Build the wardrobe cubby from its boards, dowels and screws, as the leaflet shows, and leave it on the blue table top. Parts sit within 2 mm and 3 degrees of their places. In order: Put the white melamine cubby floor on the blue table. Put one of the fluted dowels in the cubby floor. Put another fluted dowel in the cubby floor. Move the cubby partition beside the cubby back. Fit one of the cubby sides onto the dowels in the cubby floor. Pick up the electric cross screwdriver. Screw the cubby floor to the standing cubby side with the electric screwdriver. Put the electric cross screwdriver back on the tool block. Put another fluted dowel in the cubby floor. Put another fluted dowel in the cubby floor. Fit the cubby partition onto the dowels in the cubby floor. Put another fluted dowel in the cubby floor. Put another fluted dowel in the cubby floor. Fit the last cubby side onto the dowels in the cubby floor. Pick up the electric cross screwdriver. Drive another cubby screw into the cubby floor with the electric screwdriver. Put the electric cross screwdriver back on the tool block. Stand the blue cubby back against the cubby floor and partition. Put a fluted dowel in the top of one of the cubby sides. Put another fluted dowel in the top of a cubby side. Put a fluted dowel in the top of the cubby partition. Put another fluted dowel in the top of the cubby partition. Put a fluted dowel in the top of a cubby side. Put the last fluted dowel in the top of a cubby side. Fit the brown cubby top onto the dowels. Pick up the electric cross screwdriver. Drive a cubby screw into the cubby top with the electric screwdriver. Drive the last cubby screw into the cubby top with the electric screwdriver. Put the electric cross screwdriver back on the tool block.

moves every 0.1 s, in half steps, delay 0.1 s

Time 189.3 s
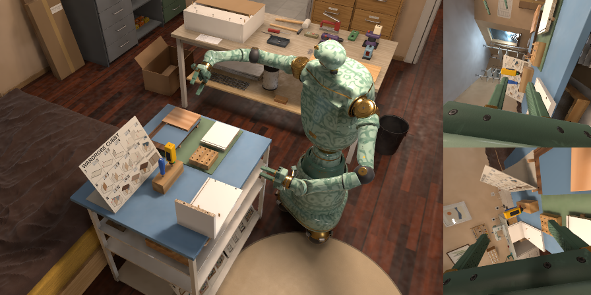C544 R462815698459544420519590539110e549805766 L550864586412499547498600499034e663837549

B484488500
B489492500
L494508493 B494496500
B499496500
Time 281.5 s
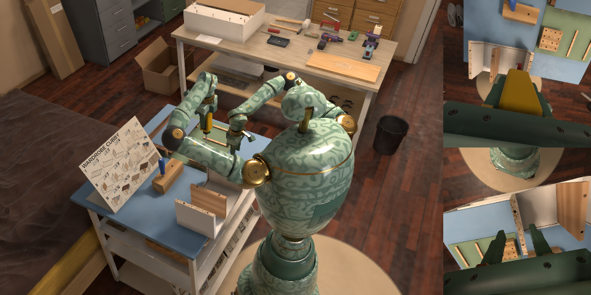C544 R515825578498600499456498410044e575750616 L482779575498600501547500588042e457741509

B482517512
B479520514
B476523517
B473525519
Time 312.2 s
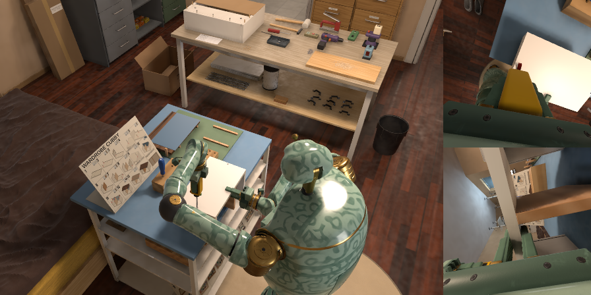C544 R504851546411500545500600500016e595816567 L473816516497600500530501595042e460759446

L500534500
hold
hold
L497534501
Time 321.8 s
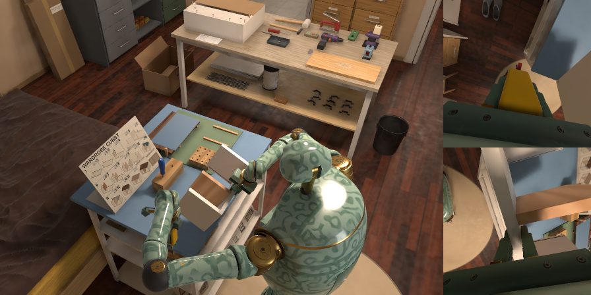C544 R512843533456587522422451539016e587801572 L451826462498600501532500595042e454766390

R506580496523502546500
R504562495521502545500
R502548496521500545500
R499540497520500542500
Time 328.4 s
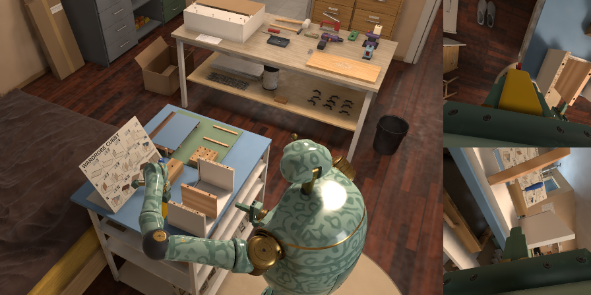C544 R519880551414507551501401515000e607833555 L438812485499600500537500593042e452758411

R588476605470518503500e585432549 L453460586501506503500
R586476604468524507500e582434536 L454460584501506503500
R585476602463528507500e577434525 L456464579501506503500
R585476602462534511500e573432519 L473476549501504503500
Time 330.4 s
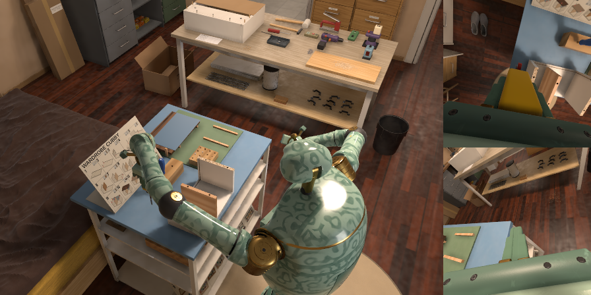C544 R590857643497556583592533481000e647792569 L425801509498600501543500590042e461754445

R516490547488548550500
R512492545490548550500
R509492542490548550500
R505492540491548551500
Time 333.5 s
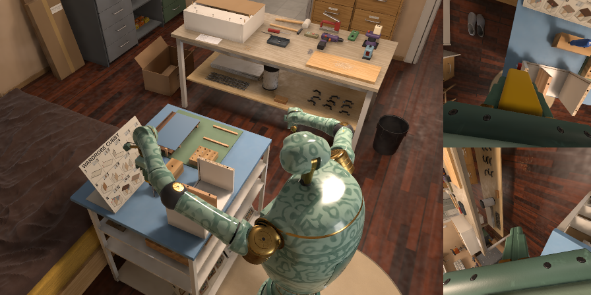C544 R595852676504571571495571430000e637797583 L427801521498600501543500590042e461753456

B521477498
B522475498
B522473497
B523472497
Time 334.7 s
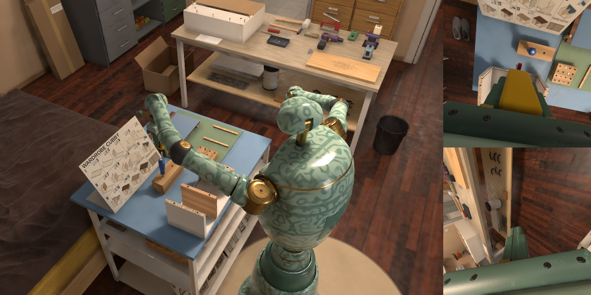C544 R602853724506571570493571430000e642797630 L431801572498600501545500589042e464753507

L502498496 B522474497
B520476498
B519478498
B518479498
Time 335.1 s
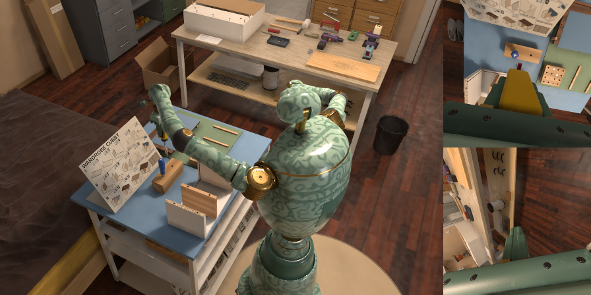C544 R605853739506571570493571430000e644797644 L432801589498600501546500589042e465753523

B516481498
B513484498
B511487499
B509489499
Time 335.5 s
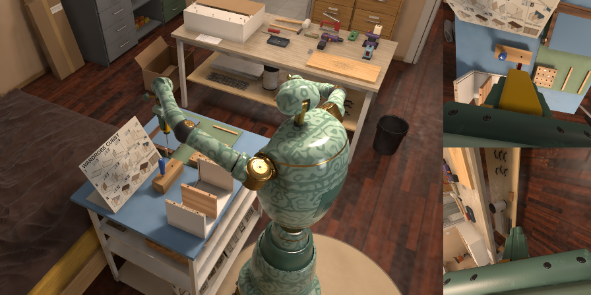C544 R607853749507571570492571430000e646797655 L433801601498600501547500588042e466753534

B507492499
B505495500
B502497500
hold
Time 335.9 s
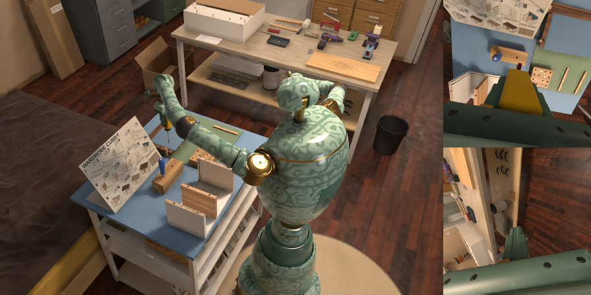C544 R608853754507571570492571430000e647797660 L434801606498600501547500588042e466753539

hold
hold
hold
R500504500 L501502498
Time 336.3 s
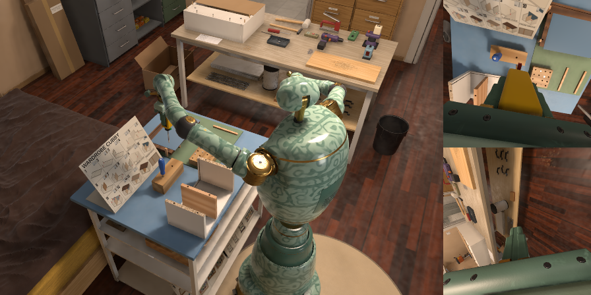C544 R608853754507571570492571430000e647797660 L434801606498600501547500588042e466753540

R501516498e503520499 L501514498e499506502
R501534498e504544497 L500532500e496522500
R500548500e503556499 L500546500e490532498
R499552502500500500500e503556499 L500550500e489534495
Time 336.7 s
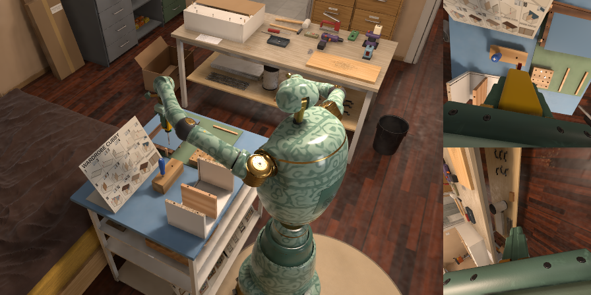C544 R608857754507571570492571430000e647802659 L434805606498600501547500588042e465757540

R500548500e503554499 L501546498e487534494
R503534499e507544499 L504532497e489526495
R503518499e509532500 L504514495e494514495
R503504499e507514499
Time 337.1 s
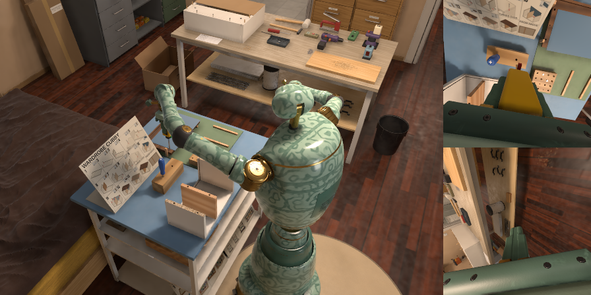C544 R608867754507571570492571430000e648816659 L434815606498600501547500588042e461766538

hold
hold
hold
L500500500
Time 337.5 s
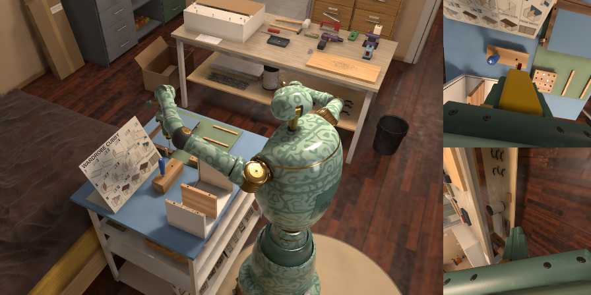C544 R609867754507571570492571430000e648816659 L434815606498600502547500588042e461766537

L501516498
L501544498
L500566500501498498500
L500572500
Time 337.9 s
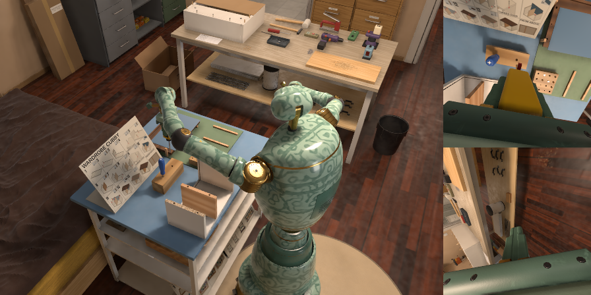C544 R609867754507571570492571430000e648817659 L434820606498600501547500588042e461768537

L500570500500498500500
L500568500500498500500
L502552501
L500524500
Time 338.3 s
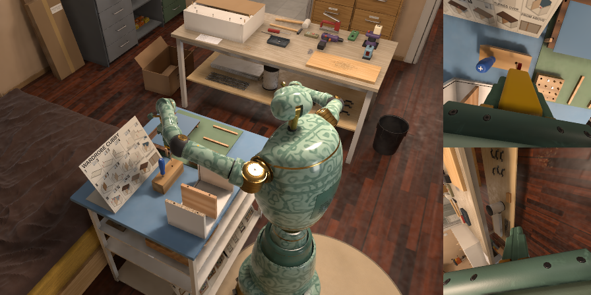C544 R608867754507571570492571430000e648817659 L434836606499600501545500589042e458777537

hold
hold
hold
hold
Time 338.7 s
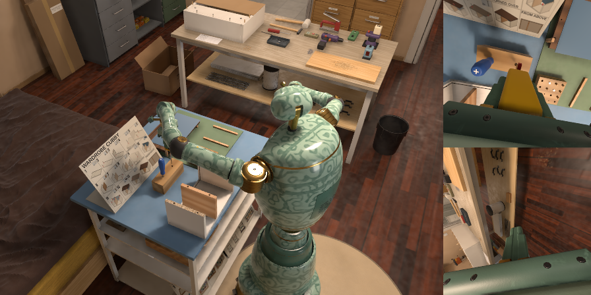C544 R608867754507571570492571430000e648817659 L434839606499600501545499589042e458778537

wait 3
L502498501
hold
hold
L501500498
hold
L502504496
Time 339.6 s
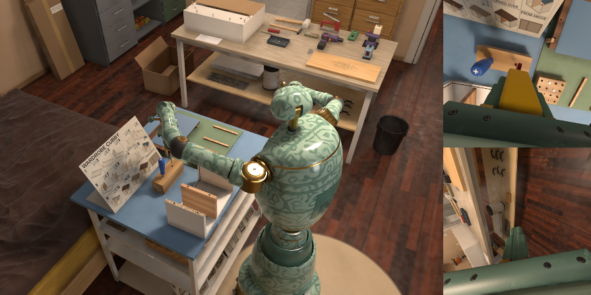C544 R608867754507571570492571430000e648817659 L434839606499600501545500589042e458778538

L503508495
L503510495
L503510495
L502512496
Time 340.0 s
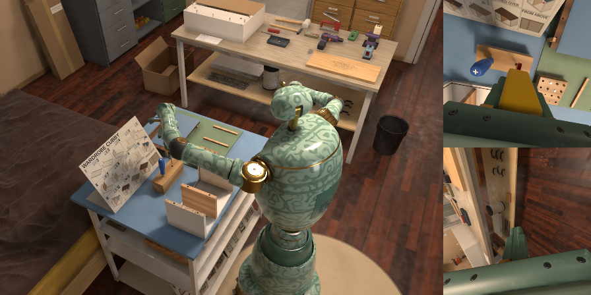C544 R608867754507571570492571430000e648817659 L434841605499600501545500589042e458779537

L501514498
L501512498
L503510499
L503506499
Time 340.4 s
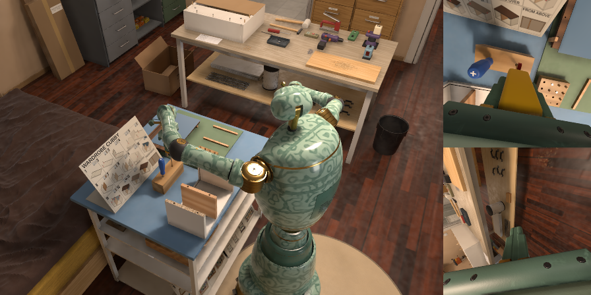C544 R608867754507571570492571430000e648817659 L434843605499600501545500589042e457781536

L500502500
hold
hold
L503514499
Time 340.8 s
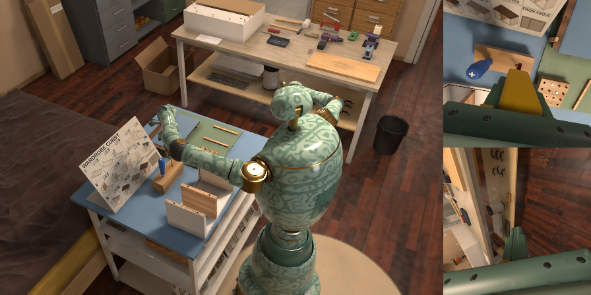C544 R608867754507571570492571430000e648817659 L434844605499600501545500589042e457781537

L503530499
L501536498501500498500
L500532500
L502532501
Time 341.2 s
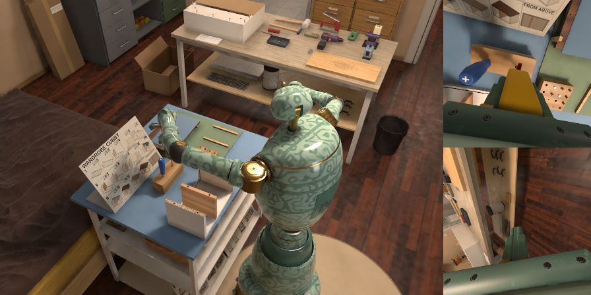C544 R608867754507571570492571430000e648817659 L434850605499600501545499589042e457784537

L502532501
L502528501
L502520501500500500520
L502510501
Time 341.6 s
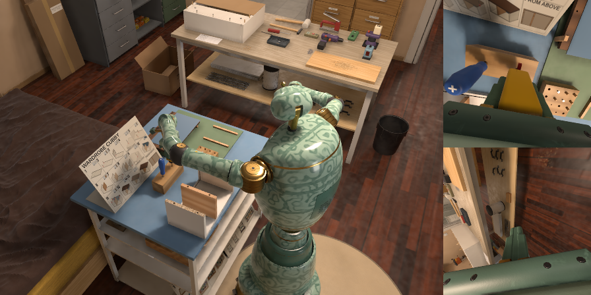C544 R608867754507571570492571430000e648817659 L434857605499600500545500589047e458789538

hold
L501502498
hold
hold
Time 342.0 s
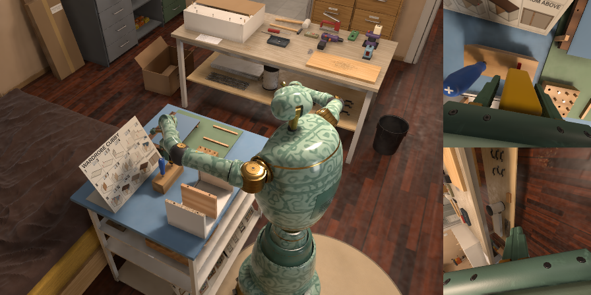C544 R608867754507571570492571430000e648817659 L434858605499600501545500589062e458789538

hold
R535490505 L501472498
R573482510 L501442498
R596490512 L504430497
R604506513 L501434498
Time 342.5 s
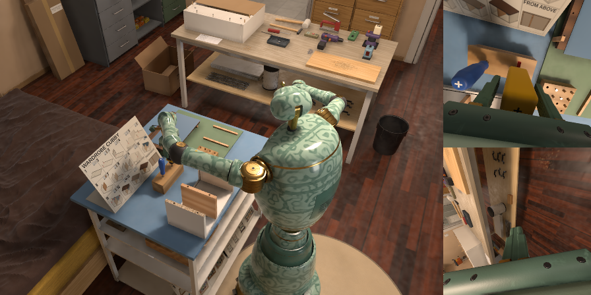C544 R619864756507571570492571430000e655811657 L434849605499600501545499589062e457783537

R605512516 L498436499
R605512516 L501436498
R606512514 L501436498
R601510512 L501436498
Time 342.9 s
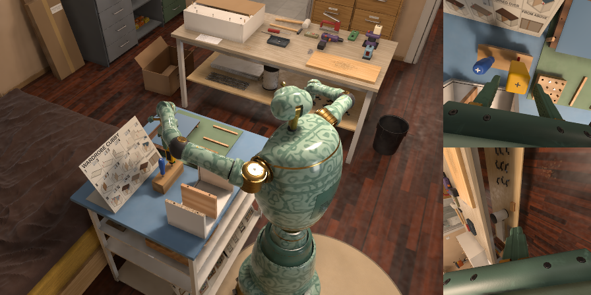C544 R639866759507571571492571430000e660806655 L434836605499600501545499589062e458777536

R561506506 L501438498
R521502503 L501444498
R502502501 L501468498
hold
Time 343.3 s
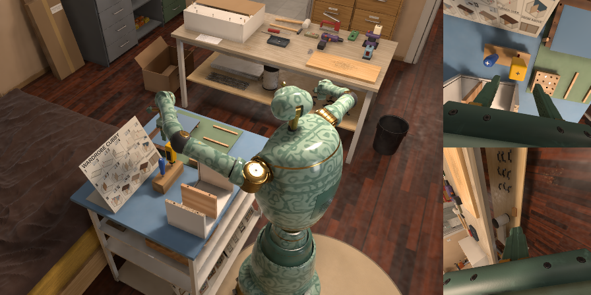C544 R653868760507570571492571430000e661805655 L434822605499600501545499589062e460769537

L500502500
hold
hold
hold
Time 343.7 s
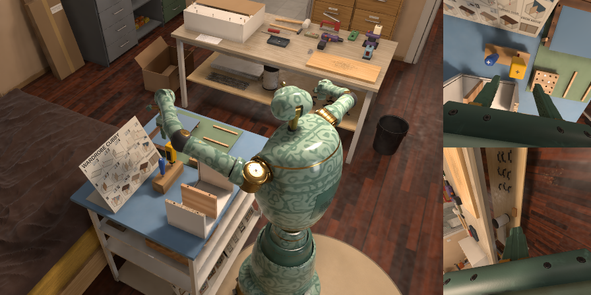C544 R653868760507570571492571430000e661805655 L434821605499600501545499589062e460769537

R500502500
hold
R500502500
hold
R500502500
hold
B500500502
B500499507
B499497515
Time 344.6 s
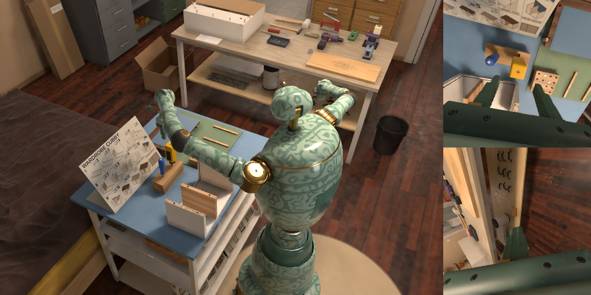C544 R652868761507570571492571430000e661805655 L434821605499600501545499589062e460769537

B499496523
B499495531
B498494539
B498493546
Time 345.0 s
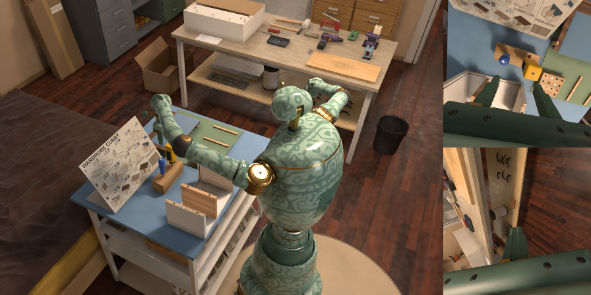C544 R635868767501570571498571430000e654805661 L431821593499600501537499593062e462769529

B498492552
B498491558
B498490563
B498490568
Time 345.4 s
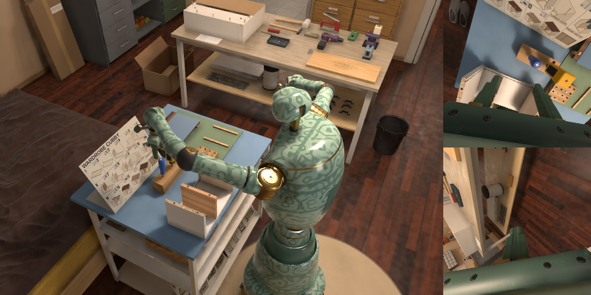C544 R599868774489570570510571430000e636805672 L427821568499600501521499598062e468769512

B498489572
B497488576
B497488578
B497488579
